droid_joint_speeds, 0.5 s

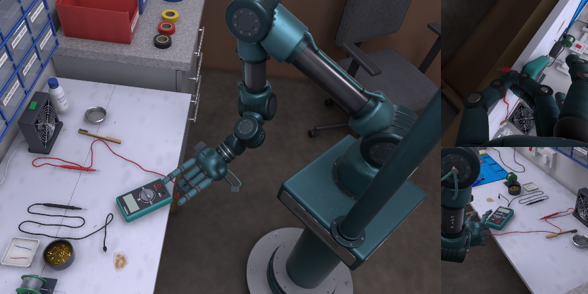R joints -25 57 143 -65 -38 -113, 321 419 762, 12 84 -53, -29 54 79, 0, tips 0 -13 144, 35 78 144, 12 -5 143, -12 -2 146, -35 79 144. Camera -127 763 1654, 43 -46 -77, -64 -76 9

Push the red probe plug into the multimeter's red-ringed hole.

[0.01, 0.00, 0.02, -0.01, 0.00, -0.02, 1.00, 0.000, 0.000, 0.000, 0.000, -0.001, 0.002, 0.000, 0.000, 0.000, 0.000, 0.000, 0.000, 0.000, -0.002, 0.002]
